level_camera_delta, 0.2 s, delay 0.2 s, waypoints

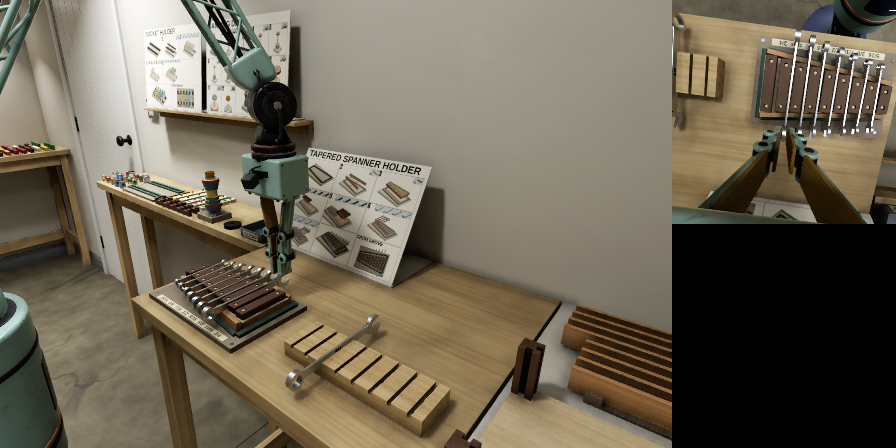R -124 398 835, 0 100 -1, -75 1 66, 11. Base. Camera 481, 0 34 94, 100 1 0

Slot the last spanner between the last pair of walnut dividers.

R540440470499500501506 B500500500
